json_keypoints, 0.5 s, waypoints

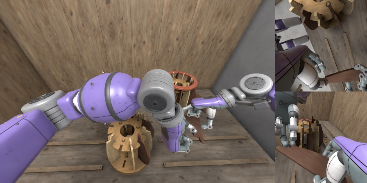R 371 -232 193, -32 26 -91, 55 83 5, 36, tips 16 12 113, 15 82 115, 6 45 63, -11 42 56. L 301 -175 243, 10 -88 -46, 37 -40 84, 20, tips 15 -29 124, 24 -64 126, 7 -64 125, -10 -40 66. Base. Camera 147 -4 558, 77 -4 -64, -5 -100 0
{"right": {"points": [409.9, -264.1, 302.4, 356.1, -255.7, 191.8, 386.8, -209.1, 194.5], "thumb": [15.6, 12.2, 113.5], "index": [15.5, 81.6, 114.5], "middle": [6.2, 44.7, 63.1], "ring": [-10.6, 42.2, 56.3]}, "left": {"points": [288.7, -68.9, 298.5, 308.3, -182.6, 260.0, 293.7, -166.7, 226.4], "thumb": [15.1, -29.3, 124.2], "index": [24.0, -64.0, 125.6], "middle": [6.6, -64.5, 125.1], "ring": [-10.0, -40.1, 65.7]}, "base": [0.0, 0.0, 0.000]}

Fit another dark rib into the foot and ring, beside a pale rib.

{"right": {"points": [410.1, -264.1, 302.4, 360.4, -249.4, 192.3, 382.6, -215.5, 194.3], "thumb": [15.6, 19.5, 113.1], "index": [16.0, 73.9, 113.4], "middle": [6.2, 44.8, 63.1], "ring": [-10.2, 42.1, 56.5]}, "left": {"points": [292.1, -94.4, 288.6, 309.2, -205.3, 244.0, 299.9, -195.2, 222.6], "thumb": [15.2, -36.1, 124.3], "index": [24.1, -53.9, 125.8], "middle": [6.6, -56.2, 125.2], "ring": [-10.0, -40.0, 65.8]}, "base": [0.1, -0.1, 0.000]}
